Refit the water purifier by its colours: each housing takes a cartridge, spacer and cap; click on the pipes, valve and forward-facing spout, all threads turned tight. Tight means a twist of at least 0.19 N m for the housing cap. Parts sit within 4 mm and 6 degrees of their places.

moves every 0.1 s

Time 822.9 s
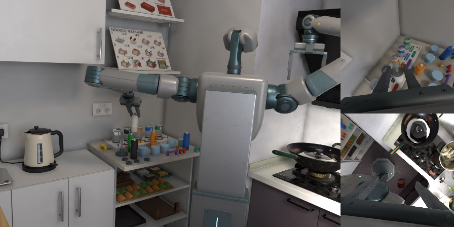C512 R663530618500600500594500465128e706486549 L448613751514574566598500480041e412541629

L457482507501461500500
L452486506501457500500
L446491505501453500500
L443496503501453500500
L449500501500459500500
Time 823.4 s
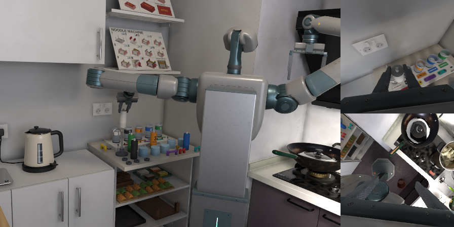C512 R663530618500600500594500465128e706486549 L426609753470573562590500544041e412544634

L460502500500469500500
L477502499500481500500
L490501498
hold
hold
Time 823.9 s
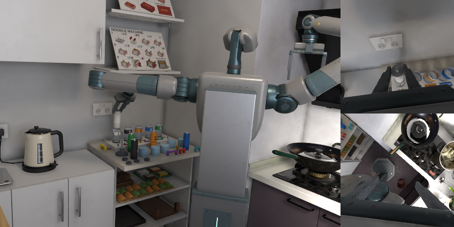C512 R663530618500600500594500465128e706486549 L417610754457573553578500563041e413546641

hold
L501501499
L501505500
L501508500
L501510499
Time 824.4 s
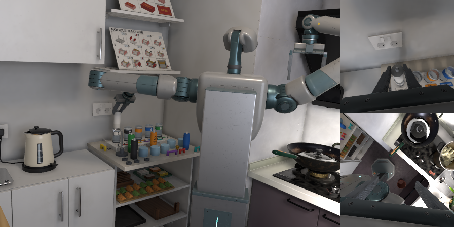C512 R663530618500600500594500465128e706486549 L417612754458573553578500563041e413547641

L501518498
L501527498500500501500
L501537498
L501542499
L501539499
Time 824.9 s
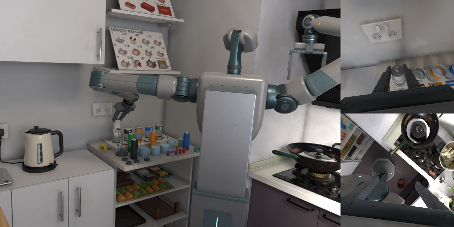C512 R663530618500600500594500465128e706486549 L417626754457573553578500563041e413548645

L500533498
L501523498
L501515498
hold
hold
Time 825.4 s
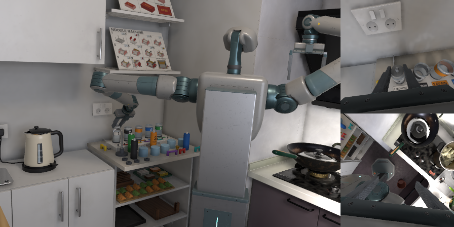C512 R663530618500600500594500465128e706486549 L417635754457573553578500563041e414550648

hold
L501499499
hold
L501499499500500500514
L501498499
L500495498
L501483498
